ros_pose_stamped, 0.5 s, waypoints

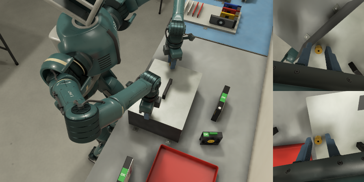R 351 -135 147, 0 0 -100, -10 100 0, 34. L 354 161 146, 1 0 -100, 55 -84 0, 34. Base. Camera 514 -627 1017, -23 54 -81, 92 39 -1
right_pose: {position: {x: 0.3512, y: -0.1352, z: 0.1466}, orientation: {x: -0.048, y: 0.999, z: 0.002, w: 0.001}}
right_gripper: {position: 0.0336}
left_pose: {position: {x: 0.3542, y: 0.1609, z: 0.1463}, orientation: {x: 0.958, y: 0.286, z: 0.003, w: 0.000}}
left_gripper: {position: 0.0336}
base: {forward: 0.0000, left: 0.0000, turn_left: 0.000}

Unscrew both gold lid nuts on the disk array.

right_pose: {position: {x: 0.3508, y: -0.1352, z: 0.1467}, orientation: {x: 0.520, y: 0.854, z: 0.003, w: -0.001}}
left_pose: {position: {x: 0.3541, y: 0.1605, z: 0.1460}, orientation: {x: 0.955, y: -0.296, z: 0.002, w: 0.000}}
base: {forward: 0.0001, left: 0.0001, turn_left: 0.000}
